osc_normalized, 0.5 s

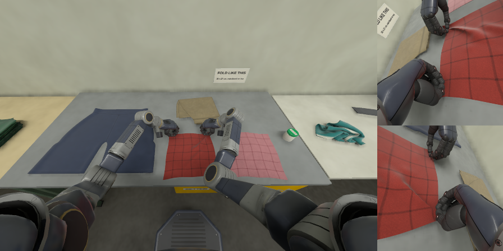R 575 -113 852, 0 0 -100, 49 87 0, 1, tips 17 47 117, 21 60 122, 4 65 123, -12 67 122, -28 69 109. L 566 104 853, 0 0 -100, -51 86 0, 1, tips 17 -47 117, 21 -60 122, 4 -65 123, -12 -67 122, -28 -69 109. Base. Head 0 50. Camera 111 1 1491, 64 0 -77, 0 -100 0

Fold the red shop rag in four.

[-0.008, 0.028, -0.013, 0.000, 0.000, 0.000, 1.00, 0.004, 0.024, 0.004, -0.002, -0.046, -0.010, -0.001, -0.049, -0.006, 0.000, -0.060, 0.000, 0.005, -0.057, 0.000, -0.001, -0.029, -0.002, 0.000, 0.000, 0.000, 0.82, -0.028, 0.145, 0.097, 0.005, -0.059, 0.039, 0.000, 0.009, 0.022, 0.000, 0.055, 0.000, 0.004, 0.055, 0.000, 0.000, 0.000, 0.000, 0.000, 0.000]
